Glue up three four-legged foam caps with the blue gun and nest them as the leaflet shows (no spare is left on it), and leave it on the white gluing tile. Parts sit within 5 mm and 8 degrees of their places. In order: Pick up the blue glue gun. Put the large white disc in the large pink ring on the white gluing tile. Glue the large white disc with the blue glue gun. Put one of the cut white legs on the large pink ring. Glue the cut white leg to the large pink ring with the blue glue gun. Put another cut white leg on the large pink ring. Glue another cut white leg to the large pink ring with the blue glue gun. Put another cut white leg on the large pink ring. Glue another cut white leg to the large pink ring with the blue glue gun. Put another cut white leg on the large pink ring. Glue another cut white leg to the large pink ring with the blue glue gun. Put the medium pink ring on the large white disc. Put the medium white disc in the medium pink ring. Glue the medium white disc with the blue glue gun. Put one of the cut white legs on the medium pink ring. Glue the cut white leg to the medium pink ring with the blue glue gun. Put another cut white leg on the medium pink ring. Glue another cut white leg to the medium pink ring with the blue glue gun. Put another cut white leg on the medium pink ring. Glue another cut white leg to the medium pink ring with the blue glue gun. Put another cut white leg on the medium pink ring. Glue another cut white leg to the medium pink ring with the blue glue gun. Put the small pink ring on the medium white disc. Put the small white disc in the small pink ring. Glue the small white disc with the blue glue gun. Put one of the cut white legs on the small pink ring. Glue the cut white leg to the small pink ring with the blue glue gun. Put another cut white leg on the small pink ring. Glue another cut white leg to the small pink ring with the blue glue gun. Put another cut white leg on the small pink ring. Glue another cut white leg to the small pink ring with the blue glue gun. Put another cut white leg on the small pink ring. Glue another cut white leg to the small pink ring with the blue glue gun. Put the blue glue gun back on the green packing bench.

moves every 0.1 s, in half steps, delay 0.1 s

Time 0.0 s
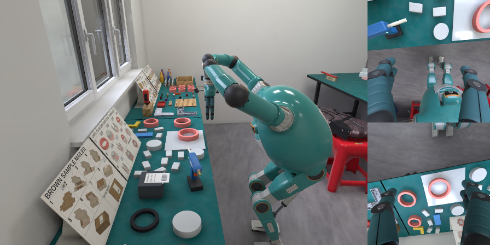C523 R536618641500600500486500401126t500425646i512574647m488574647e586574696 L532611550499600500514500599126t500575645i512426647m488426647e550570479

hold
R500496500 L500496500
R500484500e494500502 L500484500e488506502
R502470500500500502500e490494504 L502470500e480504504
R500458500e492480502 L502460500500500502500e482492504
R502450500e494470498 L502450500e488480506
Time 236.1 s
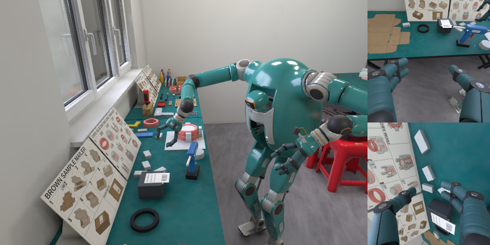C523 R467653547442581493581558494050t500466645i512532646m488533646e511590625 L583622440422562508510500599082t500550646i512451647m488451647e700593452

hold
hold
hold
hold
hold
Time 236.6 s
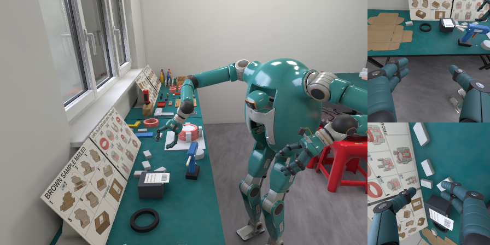C523 R467653543442581492581558495050t500466645i512532646m488533646e509590621 L585622439421562506508500600082t500550646i512451647m488451647e704593454

hold
R500504496495506498500
R499508493488512492500
R500510489482516487500
R499512488478522486500
R498516486473528482500
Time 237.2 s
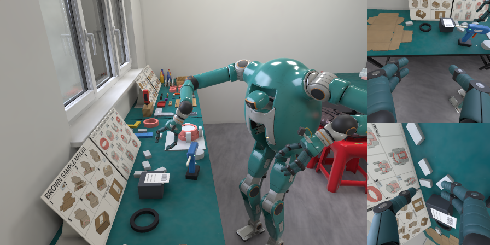C523 R467654542445583489583553485050t500466645i512532646m488533646e509592621 L585622439422562506508500600082t500550646i512451647m488451647e704593454

R499520482469534477500
R498524479466540474500
R498528479467542472500
R497532481471538472500
R498532484474534475500
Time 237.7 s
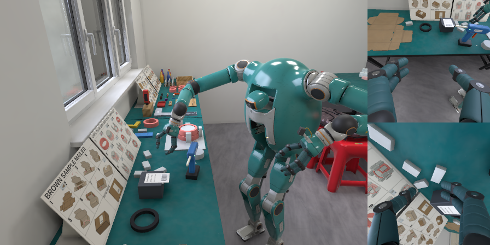C523 R467660537459589481580525446050t500466645i512532646m488533646e511599619 L585622439422562506508500600082t500550646i512451647m488451647e704593454

R499530487478530479500
R499532488486524483500
R498534490491514490500
R501536494496508494500
R501524498
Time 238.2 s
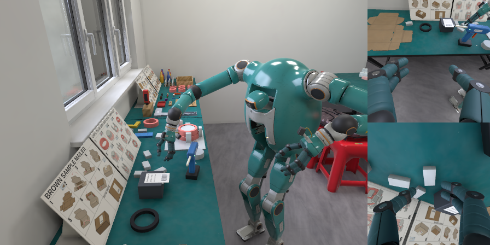C523 R467669533470592475567501425050t500466645i512532646m488533646e514605616 L585622439422562506508500600082t500550646i512451647m488451647e704593454

hold
hold
hold
R498514499
R496528498
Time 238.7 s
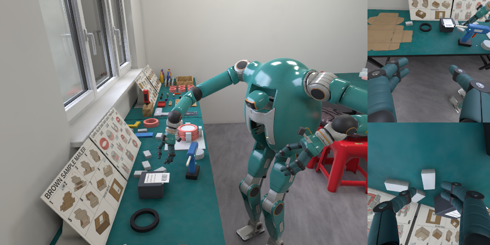C523 R467672533470592475565500424050t500466645i512532646m488533646e514607615 L585622439421562506508500600082t500550646i512451647m488451647e704593454

R497536497
R495536498497498501500
R495536498
R495536498
R495530498
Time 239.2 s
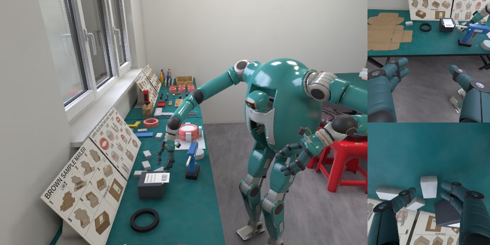C523 R466682532471592474566500425050t500466645i512532646m488533646e516611613 L585622439422562506508500600082t500550646i512451647m488451647e703593454

R498528499
R498516499
hold
Ri500501501
Rt500504500i500497501m500496500
Rt500505500i500496501m500495500
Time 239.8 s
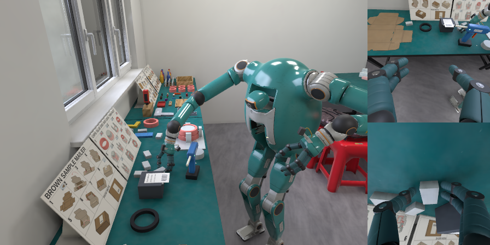C523 R466686531471592473566499425049t500466645i512532646m488533646e518613610 L586622439421562506508500600082t500550646i512451647m488451647e704593454

hold
Rt500505500i500496501m500495500
Rt500505500i500496500m500495500
Rt500505500i500495500m500495500
Rt500505500m500495500
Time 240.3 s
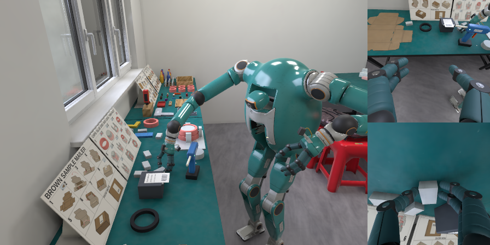C523 R466686531471592473566499425040t500472645i512530646m488527646e518613610 L586622439421562506508500600082t500550646i512451647m488451647e704593454

Rt500499500m500501500
Rt500499500
hold
Ri500495500
Ri500499500
Rt500504499i500498500m500497500
Rt500508498i500495499m500494499
Rt500510497i500492499m500492498
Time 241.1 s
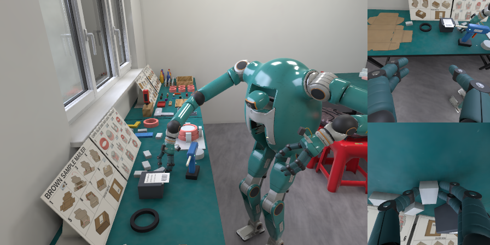C523 R466686531471592473566499425037t500474645i512529646m488526647e517613610 L586622439421562506508500600082t500550646i512451647m488451647e704593454

hold
Ri500492499m500491498
hold
hold
R498484505504500502500
R497460507
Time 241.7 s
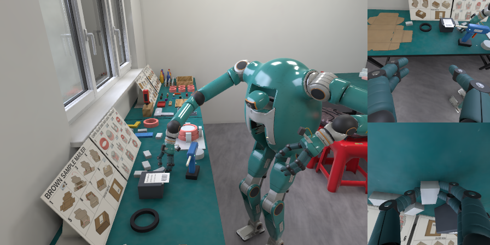C523 R466686531471592473566499425032t500477645i512528646m488525647e518613610 L586622439421562506508500600082t500550646i512451647m488451647e704593454

R499434502502500501500t500506499i500496499m500492498
R505422498503500499500t500505499i500497499m500494498
R511420496504498500500
R514428493504496500500i500498500
R511444494503496499500
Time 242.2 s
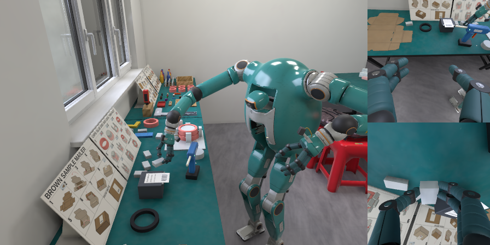C523 R466671532470592475566501425032t500476645i512526646m488524646e514606614 L585622439421562506508500600082t500550646i512451647m488451647e704593454

R509460495
R504480500
R503494499500498500500
hold
hold
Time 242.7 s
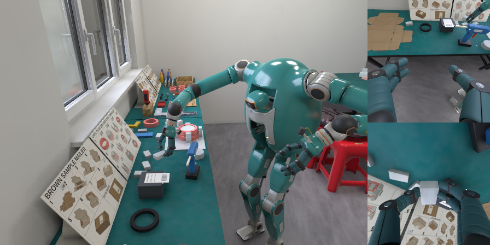C523 R468660531471593476568502427033t500476645i512527646m488524646e512602615 L585622439421562506508500600082t500550646i512451647m488451647e704593454

hold
hold
hold
R499502502
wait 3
B499500496
B498501486
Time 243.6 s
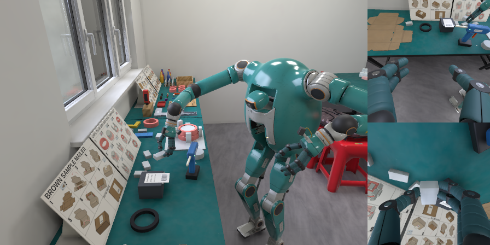C523 R468661531471593476569502427033t500476645i512527646m488524646e512602615 L585622439421562506508500600082t500550646i512451647m488451647e704593454

B497502472
B495502458
B493503446
B492503437
B491504430
